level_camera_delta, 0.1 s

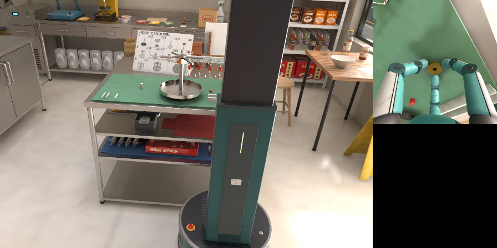R 331 728 1795, 1 100 0, 27 -1 -96, 34, tips 0 -26 152, 21 12 152, -22 13 151. Base. Camera 1558, 2 49 87, 100 -4 0

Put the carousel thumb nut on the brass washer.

R500503500500500500493t500504499i495497498m505497499
